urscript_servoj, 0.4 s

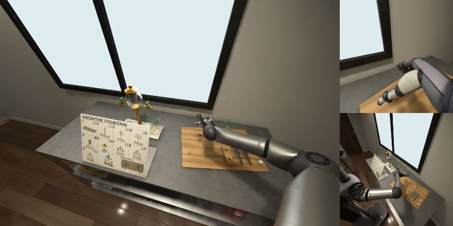R joints 96 53 65 101 22 57 -21, 640 -208 184, 68 36 -64, 48 -88 3, 81, tips 13 -10 103, 18 89 104, 3 90 105, -11 90 102. Torso joints 828. Base. Head 0 41. Camera 135 -2 689, 76 0 -66, 0 -100 0
servoj([1.6741, 0.9317, 1.1315, 1.7610, 0.3847, 0.9961, -0.3646])
rq_move(0)
set_thumb([0.013, -0.010, 0.103])
set_index([0.018, 0.089, 0.104])
set_middle([0.003, 0.090, 0.105])
set_ring([-0.011, 0.090, 0.102])
set_torso([0.828])
set_base([0.000, 0.000, 0.0000])
set_head([-0.0037, 0.7138])

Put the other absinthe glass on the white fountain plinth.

servoj([1.7490, 1.0588, 1.1102, 1.6792, 0.5887, 1.0541, -0.5625])
set_thumb([0.013, -0.010, 0.104])
set_index([0.018, 0.090, 0.104])
set_torso([0.827])
set_base([0.000, 0.000, 0.0002])
